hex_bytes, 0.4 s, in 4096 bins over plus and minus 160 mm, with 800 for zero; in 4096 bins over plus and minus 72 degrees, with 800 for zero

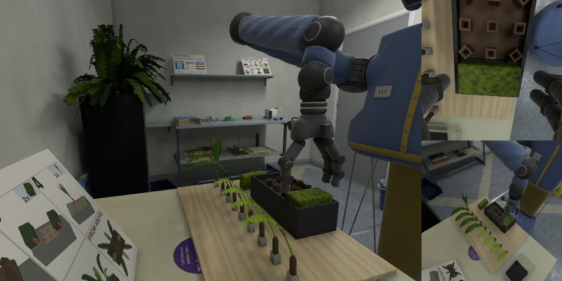R 255 212 519, 1 100 -1, 96 -1 28, 120, tips 0 -72 177, 15 70 178, -15 70 178. Base. Camera 1132, 0 19 98, 100 2 0

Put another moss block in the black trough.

B547FA6EE7ED70D7DD32D800800800800800800800800800800800800
